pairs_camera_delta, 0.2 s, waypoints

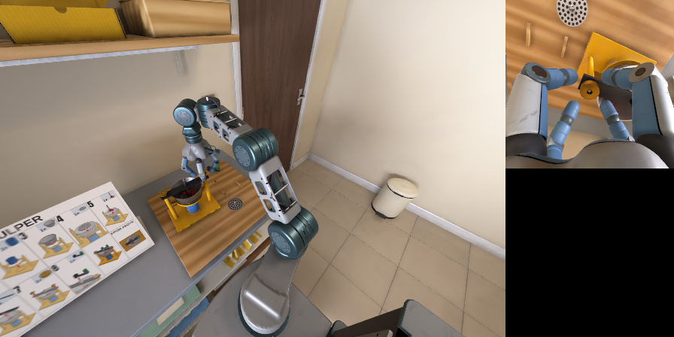R -213 14 721, 0 75 66, -96 18 -21, 52, tips 0 -36 158, 36 0 157, 0 36 158, -36 0 157. Base. Camera 699, 0 -75 -66

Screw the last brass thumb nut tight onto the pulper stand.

position x=-1 y=+0 z=+1 rotation rx=-0.1 ry=-40.5 rz=-35.8 grip=-9 thumb thumb_x=+0 thumb_y=+5 thumb_z=+0 index index_x=-5 index_y=+0 index_z=+0 middle middle_x=+0 middle_y=-5 middle_z=+0 ring ring_x=+5 ring_y=+0 ring_z=+0 | base forward=+0 left=+0 turn_left=+0.0
